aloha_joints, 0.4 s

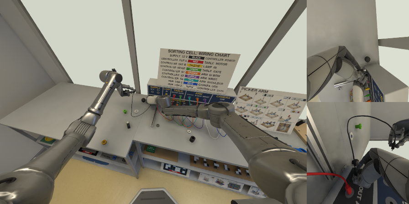R joints 61 28 -89 65 -1 -13 22, 805 -12 865, 74 -9 -66, 12 99 0, 14, tips 15 30 133, 16 74 136, 7 47 76, -11 44 70. L joints 46 21 -15 79 48 -90 131, 789 136 996, 30 -86 -42, -7 -46 89, 0, tips 17 -39 135, 17 -60 135, 7 -48 67, -11 -47 60. Torso joints 798. Base. Camera 138 -2 1501, 72 -3 -70, -3 -100 0
[0.810, 0.363, -0.267, 1.385, 0.846, -1.572, 2.282, 0.00, 0.017, -0.039, 0.135, 0.017, -0.060, 0.135, 0.007, -0.048, 0.067, -0.011, -0.047, 0.060, 1.059, 0.484, -1.547, 1.135, -0.015, -0.232, 0.388, 0.14, 0.015, 0.030, 0.133, 0.016, 0.074, 0.136, 0.007, 0.047, 0.076, -0.011, 0.044, 0.070, 0.798, 0.000, 0.000, 0.000]

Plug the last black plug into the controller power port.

[0.810, 0.362, -0.267, 1.385, 0.846, -1.572, 2.282, 0.00, 0.020, -0.054, 0.130, 0.020, -0.045, 0.129, 0.007, -0.048, 0.067, -0.011, -0.047, 0.060, 1.050, 0.472, -1.531, 1.162, -0.016, -0.337, 0.413, 0.26, 0.013, 0.018, 0.135, 0.016, 0.073, 0.135, 0.007, 0.047, 0.080, -0.011, 0.044, 0.070, 0.798, 0.000, 0.000, -0.001]
